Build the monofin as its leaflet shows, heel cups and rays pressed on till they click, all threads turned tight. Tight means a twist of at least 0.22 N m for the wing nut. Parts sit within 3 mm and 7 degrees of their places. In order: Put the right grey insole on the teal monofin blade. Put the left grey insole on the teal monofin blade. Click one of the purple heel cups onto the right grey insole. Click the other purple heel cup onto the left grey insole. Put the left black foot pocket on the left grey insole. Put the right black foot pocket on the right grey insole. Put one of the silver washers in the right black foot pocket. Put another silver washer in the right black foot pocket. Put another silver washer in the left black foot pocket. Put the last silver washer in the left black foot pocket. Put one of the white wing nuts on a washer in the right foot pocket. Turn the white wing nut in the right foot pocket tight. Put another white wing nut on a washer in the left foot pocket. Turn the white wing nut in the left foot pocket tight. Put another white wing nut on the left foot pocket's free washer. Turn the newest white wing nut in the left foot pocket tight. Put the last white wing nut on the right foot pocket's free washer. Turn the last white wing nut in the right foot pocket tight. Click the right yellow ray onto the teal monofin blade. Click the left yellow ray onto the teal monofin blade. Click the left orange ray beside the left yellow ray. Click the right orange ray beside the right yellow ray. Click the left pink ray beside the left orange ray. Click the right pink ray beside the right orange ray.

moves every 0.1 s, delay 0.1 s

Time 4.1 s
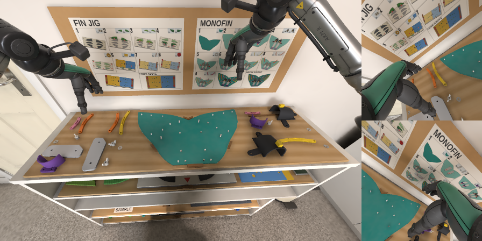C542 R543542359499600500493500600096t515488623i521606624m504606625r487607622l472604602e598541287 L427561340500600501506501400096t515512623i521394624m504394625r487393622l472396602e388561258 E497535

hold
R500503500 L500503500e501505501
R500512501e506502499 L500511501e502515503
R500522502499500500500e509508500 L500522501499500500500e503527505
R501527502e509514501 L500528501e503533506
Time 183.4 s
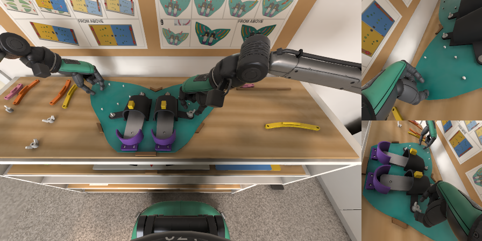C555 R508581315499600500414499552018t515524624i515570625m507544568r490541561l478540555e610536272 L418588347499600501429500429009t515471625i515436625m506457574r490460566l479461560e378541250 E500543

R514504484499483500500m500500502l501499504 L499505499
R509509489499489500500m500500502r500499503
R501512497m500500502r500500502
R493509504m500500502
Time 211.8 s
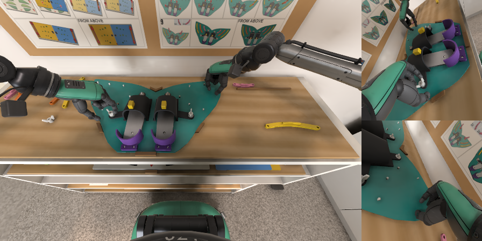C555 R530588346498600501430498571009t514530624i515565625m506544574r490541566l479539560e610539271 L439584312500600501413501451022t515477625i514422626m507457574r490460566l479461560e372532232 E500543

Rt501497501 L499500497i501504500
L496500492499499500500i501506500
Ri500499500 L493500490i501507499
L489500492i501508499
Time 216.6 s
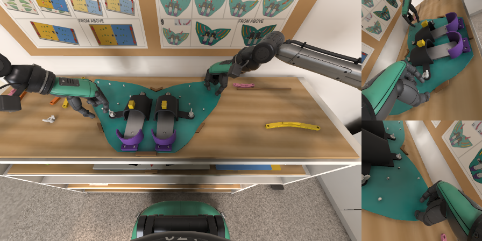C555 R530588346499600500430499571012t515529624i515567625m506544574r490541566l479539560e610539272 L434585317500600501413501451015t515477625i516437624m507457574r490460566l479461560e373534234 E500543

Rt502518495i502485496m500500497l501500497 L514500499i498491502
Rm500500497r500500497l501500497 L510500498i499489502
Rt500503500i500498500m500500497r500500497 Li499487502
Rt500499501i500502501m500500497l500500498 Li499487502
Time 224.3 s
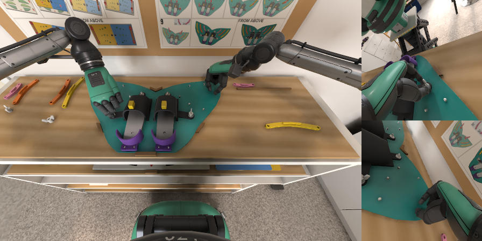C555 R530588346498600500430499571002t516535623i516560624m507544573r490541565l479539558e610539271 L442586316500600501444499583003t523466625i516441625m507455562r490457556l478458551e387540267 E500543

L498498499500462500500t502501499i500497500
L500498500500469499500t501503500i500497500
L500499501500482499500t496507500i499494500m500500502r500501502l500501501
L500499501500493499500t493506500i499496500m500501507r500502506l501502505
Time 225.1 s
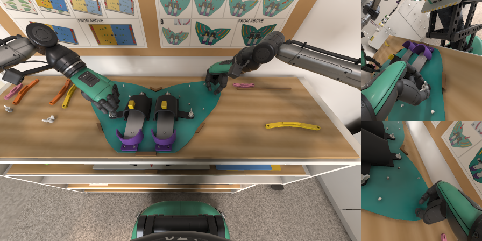C555 R530588346499600500430499571002t516535623i516561624m507544573r490541565l479539558e610539271 L441585316500600501411500545012t517472624i515434625m507456569r490460561l478461555e381539258 E500543

L498479501500499500500m500500502r500500502
L489476502500496500500t499500500m500500502r500500502
L477481502500492500500t499502500i500498500l500500501
L464489503500487500500m500500502r500499501
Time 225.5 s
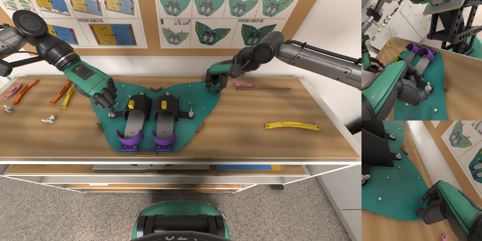C555 R530588346499600500430499571002t516535623i516561625m507544573r490541565l479539558e610539271 L438578316500600501409500542012t516472624i515434625m506456572r491461565l479461559e379537255 E500543

L456494503499483500500r499499501
L452498503499481500500m500501501
L452499504500480501500
L452500504500480501500
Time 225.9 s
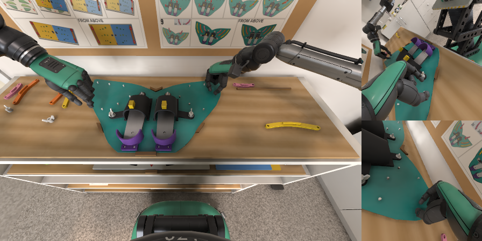C555 R530588346499600500430499571002t516535623i516561624m507544573r490541565l479539558e610539271 L420575317501600501402500519015t515474624i515432625m506456574r490460566l479461560e375534244 E500543

L452500504500481501500
L452500504500481500500
L452500504500481500500
L452500504500480500500
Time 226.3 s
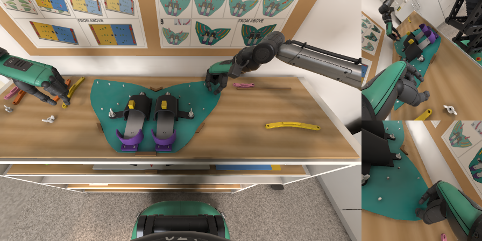C555 R530588346499600500430499571002t516535623i516561624m507544573r490541565l479539558e610539271 L401575318500600501400500491015t515474624i515432625m506456574r490460566l479461560e373532237 E500543

L453500504500480501500
L453500503500481501500
L453500503500481501500
L452500504500481500500
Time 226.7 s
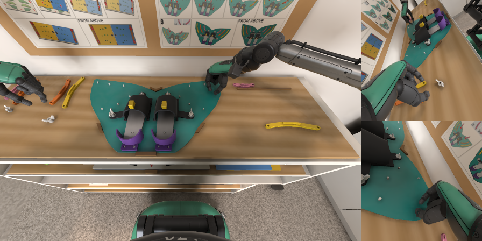C555 R530588346499600500430499571002t516535623i516561624m507544573r490541565l479539558e610539271 L381575320500600501407500464015t515474624i515432625m506456574r490460566l479461560e372531233 E500543

L452500504500481500500
L453500504500481501500
L454502504500481501500
L456505504500482501500
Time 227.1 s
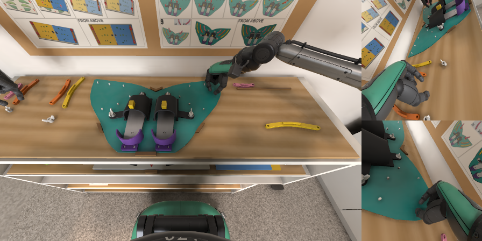C555 R530588346499600500430499571002t516535623i516561624m507544573r490541565l479539558e610539271 L362575321500600501420501440015t515474624i515432625m506456574r490460566l479461560e373532234 E500543

L461510503500484501500
L472515502500489501500
L483518502500494501500
L493513502
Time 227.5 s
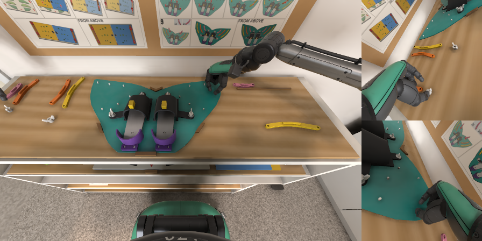C555 R530588346499600500430499571002t516535623i516561624m507544573r490541565l479539558e610539271 L347580322500600500433501426015t515474624i515432625m506456574r490460566l479461560e373533237 E500543

hold
hold
hold
L501501502
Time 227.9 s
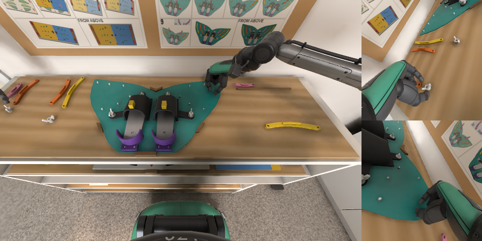C555 R530588346499600500430499571002t516535623i516561624m507544573r490541565l479539558e610539271 L346582322500600501434500425015t515474624i515432625m506456574r490460566l479461560e373534237 E500543

L501504503500501500500
L501510502
L500514501
L500513500
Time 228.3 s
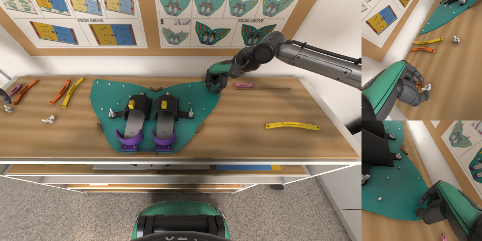C555 R530588346499600500430499571002t516535623i516561624m507544573r490541565l479539558e610539271 L346585322500600501433500426015t515474624i515432625m506456574r490460566l479461560e373534238 E500543

L500508501
hold
hold
hold
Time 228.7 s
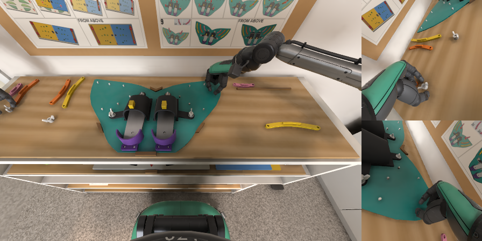C555 R530588346499600500430499571002t516535623i516561624m507544573r490541565l479539558e610539271 L346588322500600501433500426015t515474624i515432625m506456574r490460566l479461560e373535238 E500543

Lt500495500i500504500
hold
Li500504500
Lt500496500i500505500
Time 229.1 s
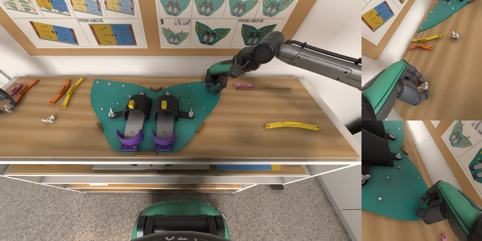C555 R530588346499600500430499571002t516535623i516561624m507544573r490541565l479539558e610539271 L346588322500600501433500426009t515470624i515435625m506457574r490460566l479461560e373535238 E500543

Lt500496500
Lt500496500i501505500
Lt500496500i501505500
Lt500496500i501505500
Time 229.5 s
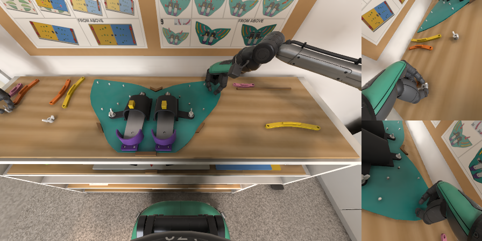C555 R530588346499600500430499571002t516535623i516561624m507544573r490541565l479539558e610539271 L346588322500600501433500426003t515466624i516440626m506457574r490460566l479461560e373535238 E500543

Lt500499500i500502500
Lt500495498i500505498m500500499r500500499l500500499
Lt500491497i501509496m500500497r500500497l501500497
Lt501490496i502510496
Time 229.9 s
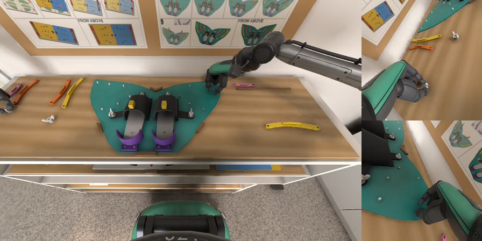C555 R530588346499600500430499571002t516535623i516561624m507544573r490541565l479539558e610539271 L346588322500600501433500426001t515465624i516442626m506456573r490460565l478461559e373535238 E500543

Lt501489497i502510497m500500497r500500497l501499497
Lt501493498i501505499m500500497r500500497l501499497
Lt500496499i500504499m500500497
Lt500495498i501506498m500500497r500500497l500500498
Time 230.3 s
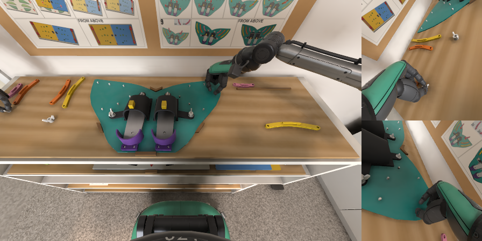C555 R530588346499600501430499571003t516535623i516561625m507544573r490541565l479539558e610539271 L346587322500600501433500426000t516461623i517445625m506456569r490460561l479460555e373535238 E500543

Lt500494498i501508497m500500497r500499498l500500498
L500499501t500492498i501509497m500500497r500499498
L500493501i501508497m500500497r500499498l500499498
L504485501t501493498i501505498m500500497r500499498
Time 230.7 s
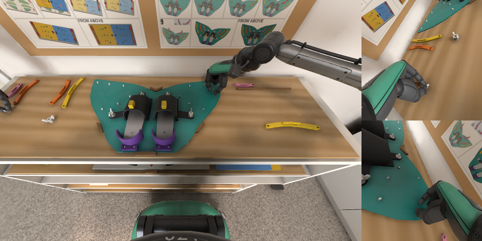C555 R530588346499600500430499571003t516535623i516561625m507544573r490541565l479539558e610539271 L346587322500600501433500426000t515462624i517447624m506456566r490459559l479460553e373535238 E500543

L512476502500501500500t501495499i500501500m500499498
L525474504500502500500t501497499i500499500m500499500r500499500
L539479507500504500500m500500502l500500501
L549488509500505500500t500496499i500503499r500500501
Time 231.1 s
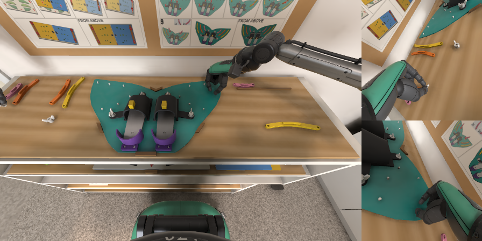C555 R530588346499600500430499571003t516534623i516561625m507544573r490541565l479539558e610539271 L353578323499600501432500427000t515461624i516445625m507455564r490458557l478459552e373532234 E500543

L554496509500506500500r500500501
L555499509500506500500t500497499i501504499
L544500507500505499500t500499501i500500501m500501509r500501508l501502507
L523500505i500501501
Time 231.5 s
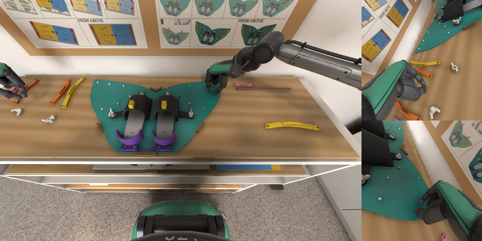C555 R530588346499600500430499571003t516535623i516561625m507544573r490541565l479539558e610539271 L374576327499600501426500433000t516459623i517447624m507456566r490458559l478459553e372531232 E500543

L506501502t500498501
L500500501t500499500
Lt500494498i501506498m500499499r500500499l500500499
R500500501500500500500 Lt501490496i502510496m500500497r500500497l500500497
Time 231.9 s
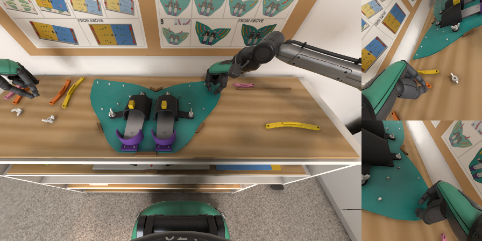C555 R530588346499600500430499571003t516534623i516561625m507544573r490541565l479539558e610539271 L378576328500600501425500434000t515459625i516446626m507457574r490459566l479461560e372531232 E500543

Lt501488496i502512496l501500497
Li502511496m500500497r500500497l501499497
L500500500m500500497r500500497l501499497
Lt501490496i502510496m500500497
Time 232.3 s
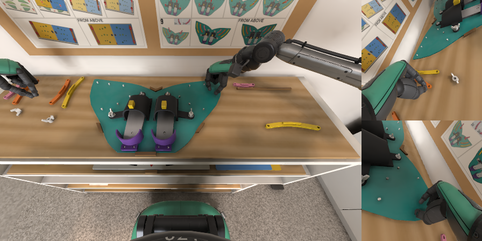C555 R530588346499600500430499571006t516532624i516562625m507544573r490541565l479539558e610539271 L378576327500600501425500434000t515458624i517448625m507457571r490459563l479461556e372531232 E500543

Lm500500497r500500498
L500492499t501494496i501506497m500500499
L501480499t500505499i499495500m500500503r500500502l500500502
L503466499t499515500i498485501m500500506r500501503
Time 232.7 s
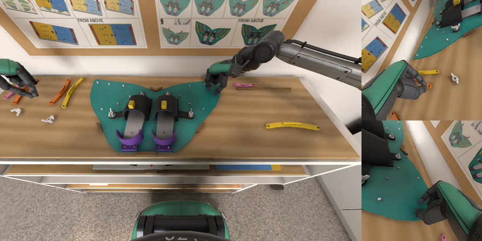C555 R530588346499600500430499571006t516532624i516562625m507544573r490541565l479539558e610539271 L378574327500600501425500434000t515458623i518448625m507457568r490459560l479460554e372531232 E500543

L506456497t499517501i498484501r500502503l499499504
L510450494500498500500t499513501r500500502l500500503
L516451491500494500500t500505500i499495500r500500502
L525459486500491500500
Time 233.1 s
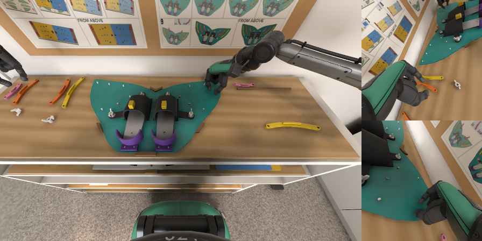C555 R530588346499600500430499571006t516532624i516562625m507544573r490541565l479539558e610539271 L381556326500600501426501432015t514474624i516432626m507457574r491461564l479460558e372529231 E500543

L533469481500490500500r500500502l500501501
L540481477499489500500
L544492475499489499500
L544501475500490499500t500499501
